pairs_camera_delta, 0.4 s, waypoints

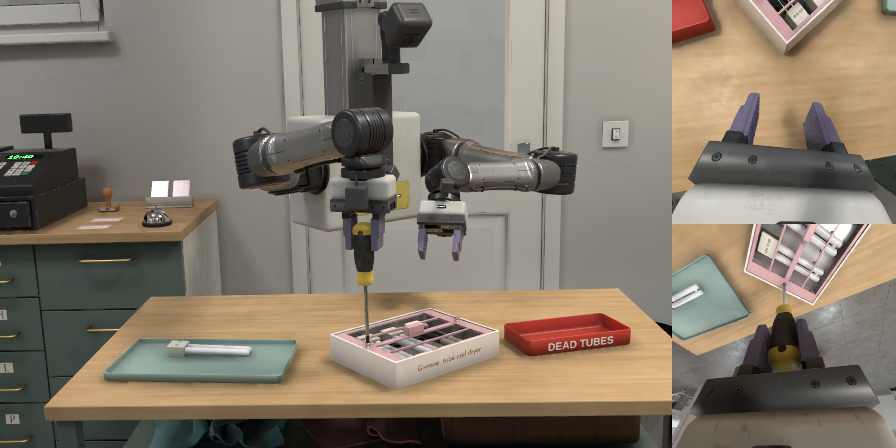R 45 27 1265, 3 98 20, 95 3 -31, 31. L 206 54 1593, -16 87 -46, -96 -3 28, 56. Base. Camera 496, -3 -98 -19

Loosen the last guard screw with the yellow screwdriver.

R: position x=+1 y=+3 z=+0 rotation rx=-1.4 ry=-42.7 rz=-8.7 grip=-9 | L: position x=+0 y=+0 z=+1 | base forward=+0 left=+0 turn_left=+0.0
